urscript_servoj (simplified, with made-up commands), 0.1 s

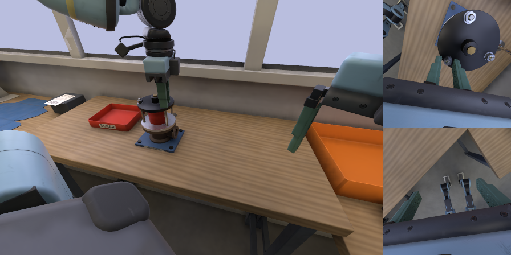R joints 153 9 -84 87 120 -101 82, 432 16 207, 0 0 -100, 0 -100 0, 110. L joints 28 138 7 108 136 -77 149, 426 397 165, 0 1 -100, 76 65 1, 22. Torso joints 320. Camera 202 61 357, 57 58 -58, 71 -70 0
right: servoj([2.6658, 0.1597, -1.4730, 1.5191, 2.0862, -1.7611, 1.4357])
right: rq_move(0)
left: servoj([0.4847, 2.4163, 0.1308, 1.8788, 2.3816, -1.3442, 2.5926])
left: rq_move(203)
set_torso([0.320])

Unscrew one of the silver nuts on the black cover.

right: servoj([2.6648, 0.1644, -1.4727, 1.5237, 2.0863, -1.7600, 1.4357])
left: servoj([0.4417, 2.2779, 0.2735, 1.8758, 2.2668, -1.4569, 2.2233])
